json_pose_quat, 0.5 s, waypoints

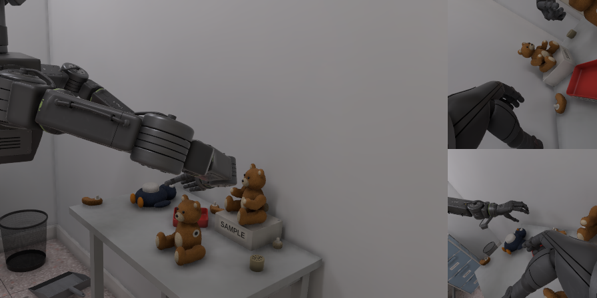R 466 -125 183, -59 69 -42, 80 58 -17, 81, tips 13 -11 103, 18 87 105, 3 89 106, -11 90 102, -24 87 86. L 616 99 145, 50 -13 -86, -48 78 -40, 65, tips 13 1 105, 17 -78 106, 3 -76 105, -10 -78 102, -23 -71 92. Base. Camera -42 -1082 562, 55 80 -25, 83 -55 6
{"right": {"position": [0.466, -0.125, 0.183], "rotation": [0.511, -0.423, -0.727, -0.178], "gripper": 0.081, "thumb": [0.013, -0.011, 0.103], "index": [0.018, 0.087, 0.105], "middle": [0.003, 0.089, 0.106], "ring": [-0.011, 0.090, 0.102], "little": [-0.024, 0.087, 0.086]}, "left": {"position": [0.616, 0.099, 0.145], "rotation": [0.226, -0.297, 0.916, -0.146], "gripper": 0.065, "thumb": [0.013, 0.001, 0.105], "index": [0.017, -0.078, 0.106], "middle": [0.003, -0.076, 0.105], "ring": [-0.010, -0.078, 0.102], "little": [-0.023, -0.071, 0.092]}, "base": [0.000, 0.000, 0.000]}

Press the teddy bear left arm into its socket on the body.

{"right": {"thumb": [0.013, -0.011, 0.104], "index": [0.018, 0.089, 0.104], "middle": [0.004, 0.089, 0.106], "ring": [-0.010, 0.090, 0.102], "little": [-0.024, 0.088, 0.085]}, "left": {"position": [0.655, 0.029, 0.110], "rotation": [0.113, -0.529, 0.827, -0.152], "gripper": 0.044, "thumb": [0.013, -0.013, 0.105], "index": [0.018, -0.065, 0.106], "middle": [0.003, -0.067, 0.106], "ring": [-0.010, -0.069, 0.102], "little": [-0.023, -0.070, 0.092]}}
